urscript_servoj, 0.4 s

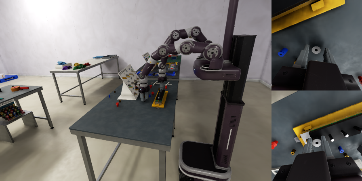R joints -17 41 41 82 0 16 -154, 421 -82 71, 0 0 -100, 17 99 0, 26. L joints -11 79 5 60 0 36 161, 557 91 28, 0 0 -100, 50 86 0, 45. Torso joints 866. Base. Camera 244 1209 569, 31 -88 -36, -95 -30 -7
servoj([-0.2880, 0.7151, 0.7171, 1.4328, 0.0064, 0.2728, -2.6891]) # right
rq_move(185) # right
servoj([-0.1974, 1.3765, 0.0958, 1.0418, -0.0061, 0.6250, 2.8174]) # left
rq_move(133) # left
set_torso([0.866])
set_base([0.000, 0.000, 0.0000])

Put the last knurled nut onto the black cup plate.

servoj([-0.2874, 0.7153, 0.7180, 1.4329, 0.0091, 0.2697, -2.6923]) # right
rq_move(255) # right
servoj([-0.1974, 1.4094, 0.0956, 1.0159, -0.0063, 0.6152, 2.8175]) # left
set_base([0.000, 0.000, 0.0002])
